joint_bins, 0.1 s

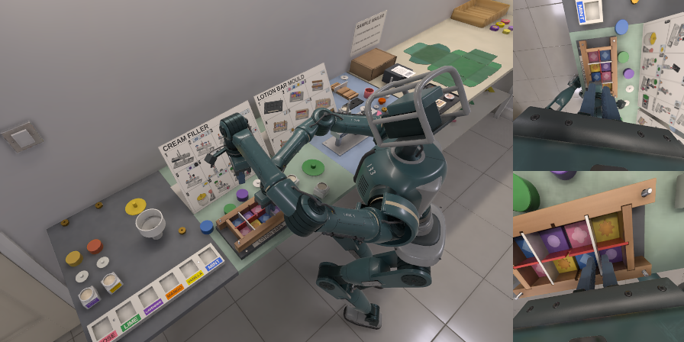R joints 103 -19 -102 58 -71 83 103, 434 168 64, 0 -1 -100, -50 -87 0, 13. L joints 131 35 -107 68 -61 109 74, 501 250 309, -1 0 -100, 65 -76 0, 13. Torso joints 249. Base. Camera 174 832 1056, 29 -62 -73, -93 -37 -5

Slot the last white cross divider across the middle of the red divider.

133 133 131 134 130 130 133 30 128 128 128 128 128 128 128 30 128 128 128 128
